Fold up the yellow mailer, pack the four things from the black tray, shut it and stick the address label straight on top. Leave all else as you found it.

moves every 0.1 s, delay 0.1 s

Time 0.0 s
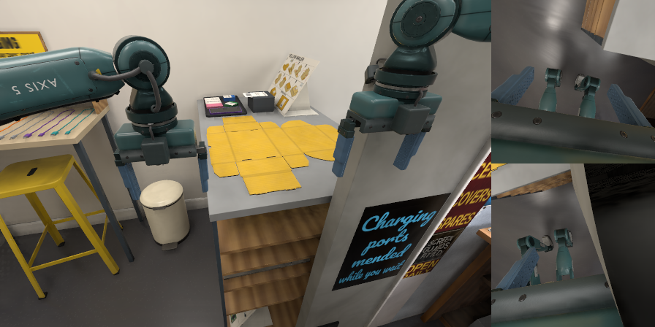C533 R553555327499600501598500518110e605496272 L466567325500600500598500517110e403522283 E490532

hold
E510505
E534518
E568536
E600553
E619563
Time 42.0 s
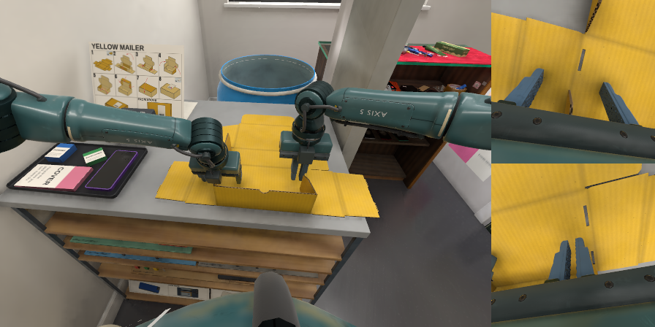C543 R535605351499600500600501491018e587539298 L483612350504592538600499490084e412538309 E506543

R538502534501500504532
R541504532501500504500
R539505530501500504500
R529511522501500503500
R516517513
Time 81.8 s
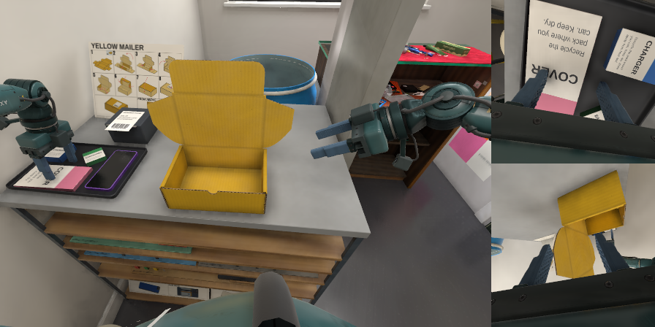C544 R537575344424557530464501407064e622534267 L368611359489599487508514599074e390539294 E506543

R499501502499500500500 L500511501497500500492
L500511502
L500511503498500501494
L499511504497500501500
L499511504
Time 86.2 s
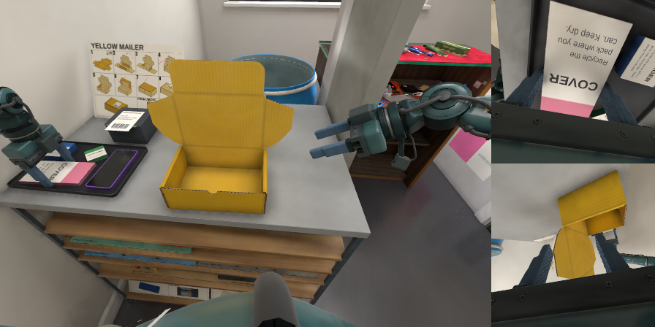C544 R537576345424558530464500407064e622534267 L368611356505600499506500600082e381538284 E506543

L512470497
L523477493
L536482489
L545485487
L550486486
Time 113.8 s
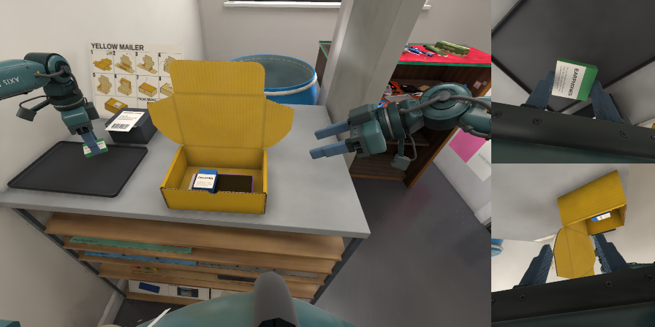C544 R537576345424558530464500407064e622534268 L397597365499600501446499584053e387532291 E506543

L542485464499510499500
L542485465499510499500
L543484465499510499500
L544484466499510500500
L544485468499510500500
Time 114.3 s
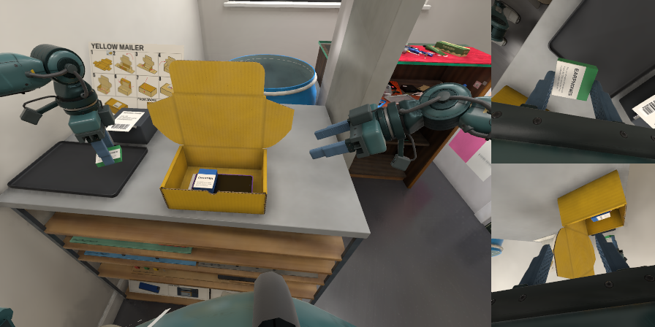C544 R537576345424558530464500407064e622534268 L416590349500600501461499592053e381529283 E506543

L546488474499509500500e505491504
L548492481499509499500e511489511
L552495490499510499500e519489520
L555498496500510499500e526490526
L557500501500509500500
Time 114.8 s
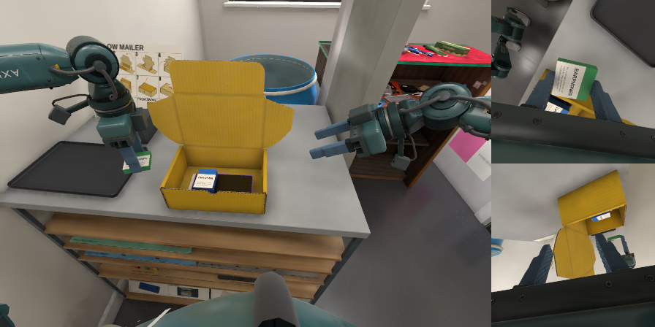C544 R537576345424558530464500407064e622534268 L444585339500600500479500598053e387523289 E506543

L556500502500509500500
L556501503500509500500
L556501502500509499500
L557501502500510499500e543495524
L556501503501509500500
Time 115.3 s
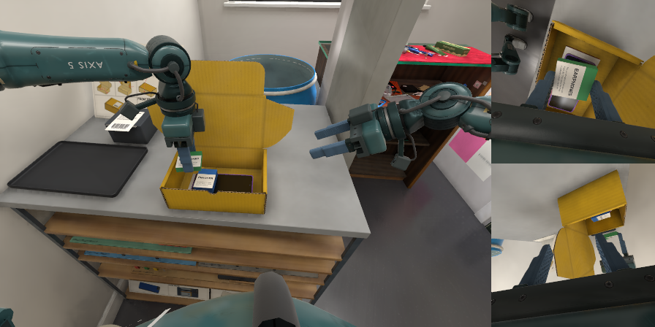C544 R537576345424558530464500407064e622534268 L471585339500600499493501600053e403521301 E506543

L551504503501508500500
L543509503500507500500
L528521503500505499500
L514532503
L504540503501501500500
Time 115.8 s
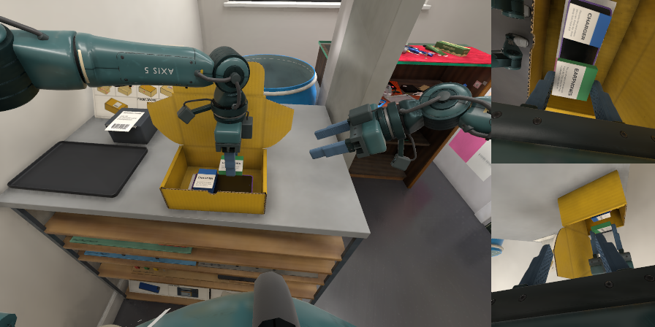C544 R537576345424558530464500407064e622534268 L492592341500600499506501600053e423523310 E506543

L500540503
L500531501500500500500
L500519500500500499510
L500508500500500500509
L499503500500500500500
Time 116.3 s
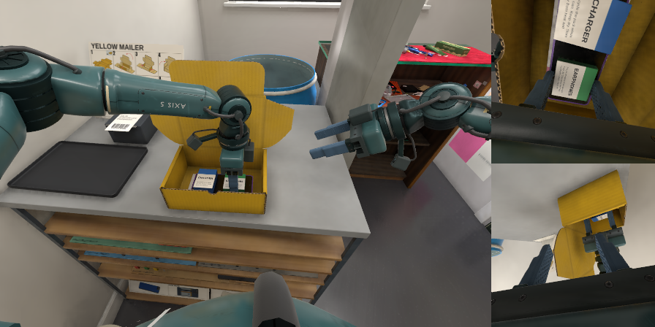C544 R537576345424558530464500407064e622534268 L493607341500600500506500600060e426531313 E506543

hold
L499496500
L500477500e498484497
L499458499500500500470
L492454494
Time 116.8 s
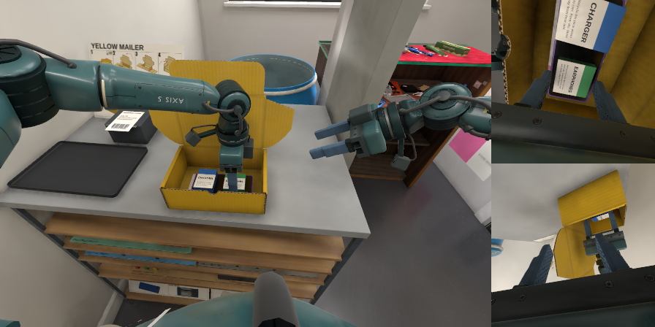C544 R537576345424558530464500407064e622534267 L493601341500600500506500600058e426529312 E506543

L483465486
L470479478
L461490471
L456496467
L458497468
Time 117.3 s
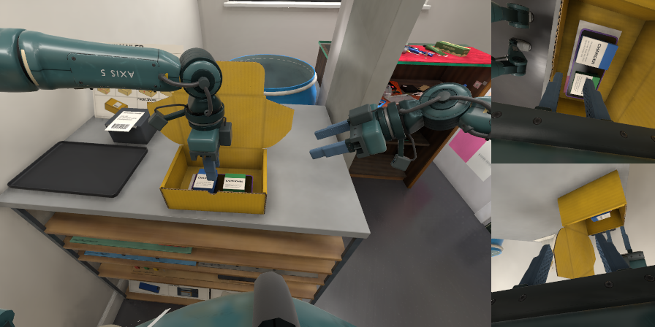C544 R537576345424558530464500407064e622534268 L479588331500600501506499600032e412521306 E506543

L473498479
hold
hold
L500501501
L499504500
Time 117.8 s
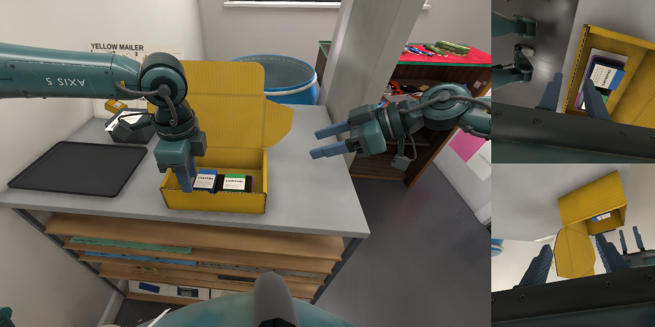C544 R537576345424558530464500407064e622534267 L470587324500600500506500600032e400521299 E506543

L499518500
R500501504 L500532500499500500468e502511505
R500506522500499500500 L500530500
R500511542 L500519501
R500514552500499500500e472512537 L500512501
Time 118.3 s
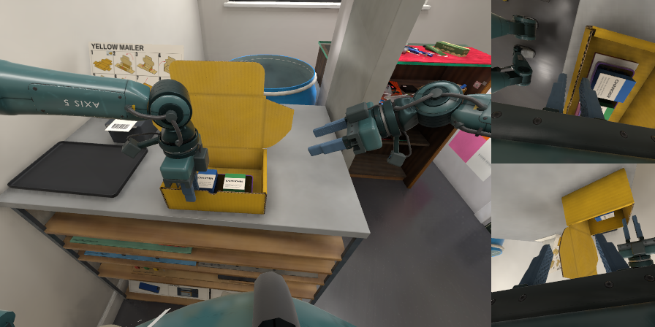C544 R537578351424558529464500407064e621535270 L470598324500600499506501600016e401524301 E506543

R499514553500499500500e467512538 L500510500
R494514549501498500500 L500507499
R486514542501498500500
R472512525500498500500
R462508507500497500500
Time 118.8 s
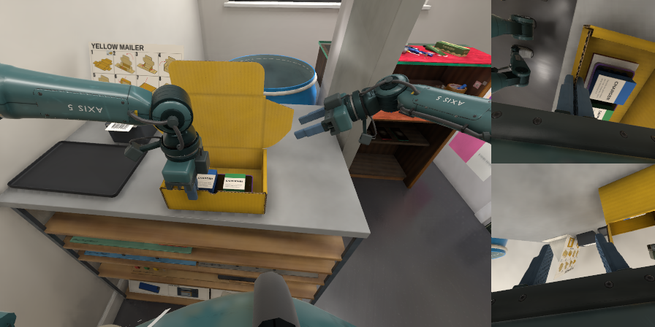C544 R531585375422557526468500405064e600543291 L470599325500600500506500600003e401525301 E506543

R469502488500495500500
R483496475500494500500
R489488472500493500500
R487483474500492500500
R482479477500492500500
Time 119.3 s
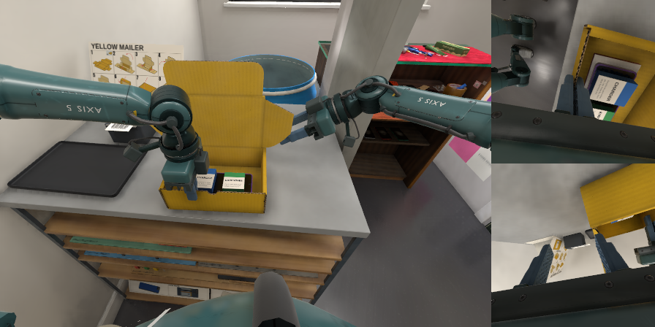C544 R521582365420558518479501402063e601541291 L470599325500600501506499600003e400525301 E506543

R480478481499492501500
R476479486499492501500e491488506
R473482491499492501500e485490510
R471484500499494500500e479493513
R472488507499496500500e475495514
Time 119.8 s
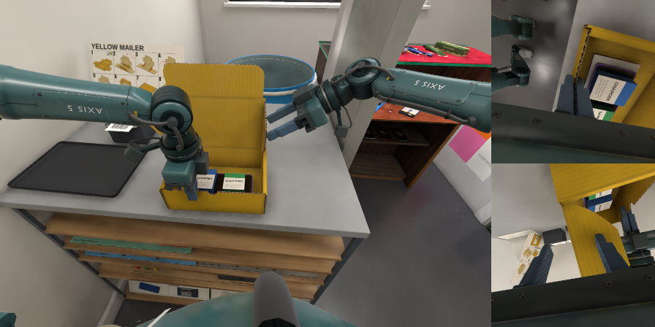C544 R511574359419558508491501400064e598537292 L470600325500600500506500600003e401526301 E506543

R474493511
R477497511500499501460
R486499507500500501460
R494501503500501500460
hold
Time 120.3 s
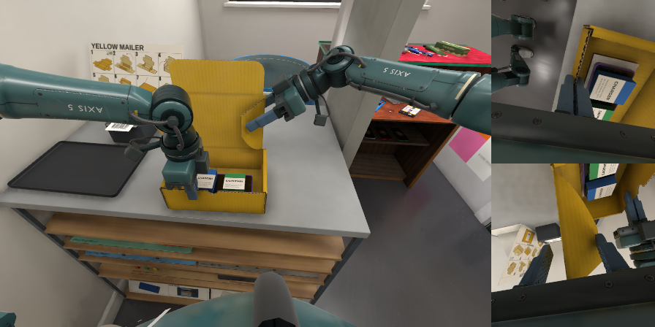C544 R500571363418557505494500400064e587536298 L470599325500600500506500600003e401525301 E506543

R500500501
R500500501500500500460
R500501501500500500460
R500501501500500500460
R500501501500500500490
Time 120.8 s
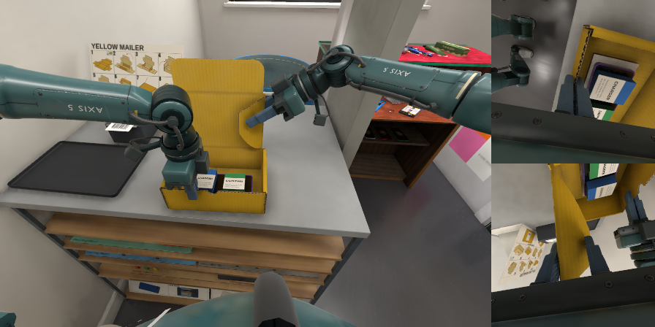C544 R500571363418558505494500400030e587535298 L470599325500600500506500600003e401525301 E506543

R501501501500500500490
R500501501500500500476
hold
hold
hold
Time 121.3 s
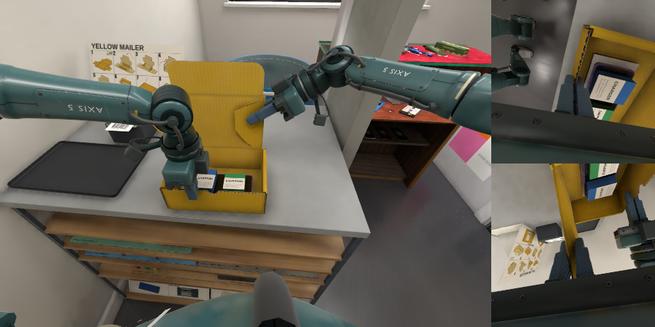C544 R500571363418558505494500400008e587536298 L470599325500600500506500600003e401525301 E506543

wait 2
R500501500
hold
R500501500
R500501500
L500506498499500500540
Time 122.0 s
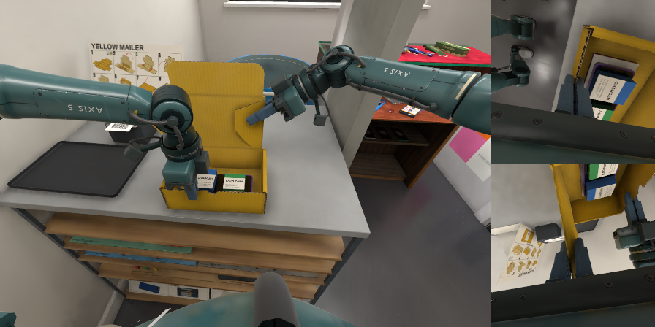C544 R500571362418558505495501400008e587536298 L470599325500600500506500600003e401525301 E506543

R500501500 L500502498499500500540
L499496499499500499540
L496478503499500493540
L491466506499499487540
L482467513500497483534
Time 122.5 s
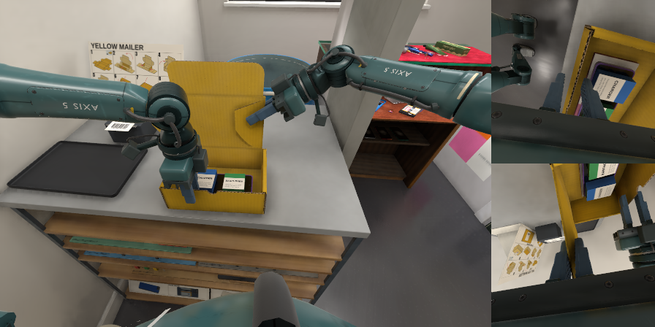C544 R500571362418558505494500400008e588536297 L469594325506600499506501600035e395525296 E506543

L474476518501495480500
L466485523501494477500
L462489525502493476500
L461490526502492476500
L461490526502492476500
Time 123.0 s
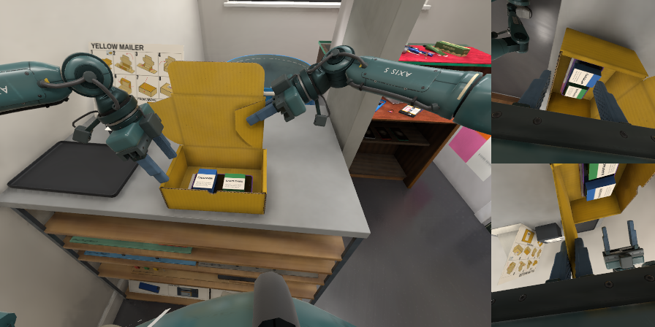C544 R500571362418557505494500400007e588536297 L453584336543590504496498600064e376534277 E506543

L461490527502492477500
L460489527502492477500
L459488527502492476500e494508487
L462489525502493478500e497505494
L476493516502495486500
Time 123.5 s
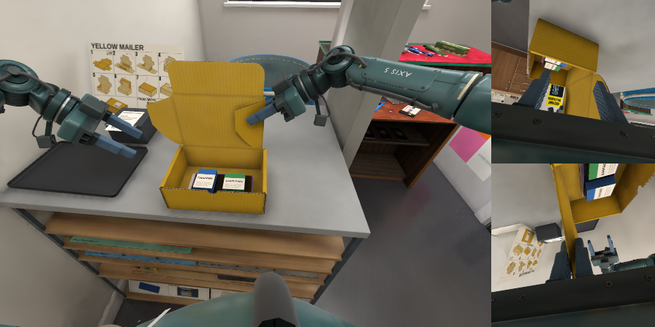C544 R500571362418557505494500400007e588536297 L434578348573567513483499598064e372539269 E506543

L491498506
hold
L501500500
hold
hold
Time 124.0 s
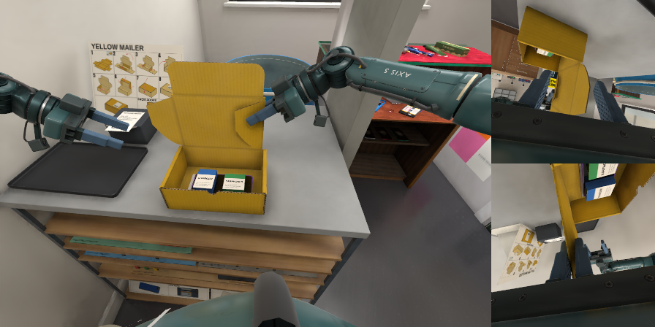C544 R500571362418557505494500400007e588536297 L428577353580558518478500598064e371540268 E506543

L505507522
L509513543
L511516555500501500500
L512515554
L519515543500501500500
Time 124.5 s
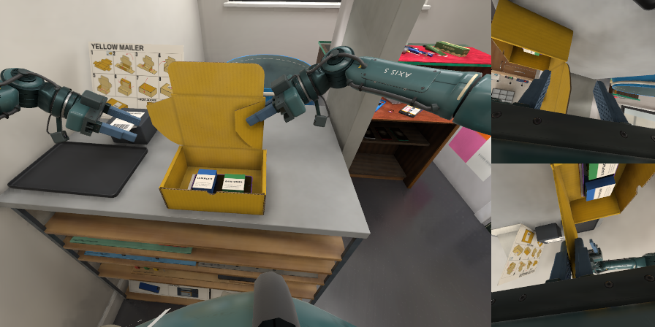C544 R500571362418558505494500400007e588536297 L431581369580557517479500598064e383543288 E506543

L528513530500501500500
L534510511501503501500e518500517
L534506494501504501500
L523500479500506500500
L513493471500507499500
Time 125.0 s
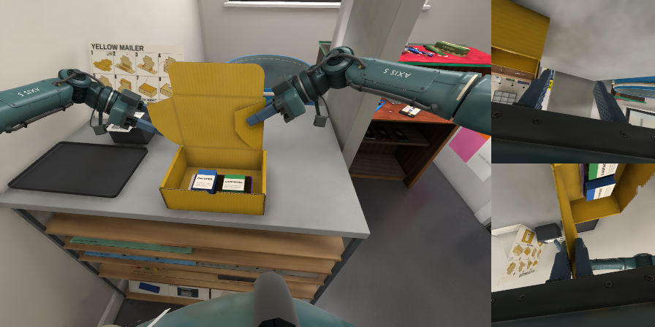C544 R501571362418558505494500400007e588536297 L445587377580558513484500599064e390544295 E506543

L512484470500507499500
R496501500 L515477472500508499500
L518476477499508499500
L521478481499508499500
L524481487499507499500
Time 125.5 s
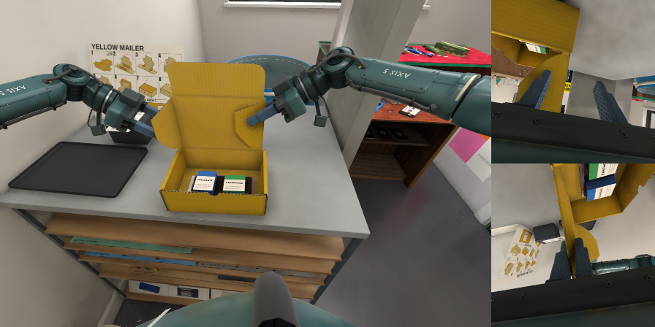C544 R500571361418557503496499400008e588536298 L452579363582558502498499600064e386540290 E506543

L527483493499507499500
L529487503499505500500
R500501501501501500500 L526492509500502500500
R499501497506501500500 L516496505505501499500e505496504
R499501491511501499500 L505499496511500499500
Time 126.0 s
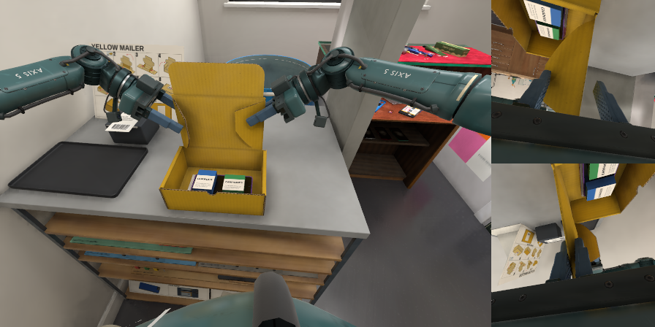C544 R500571362418557505494500400007e588536297 L464572362582558494507500600064e391538295 E506543

R498502487516500498500 L500501488516500499500
R498503485519500498500 L499502485519499498500
R499505485520500498500 L499504485520500498500
R499506485520500499500 L498504485520500499500
R499507487518500499500 L499505487517500499500
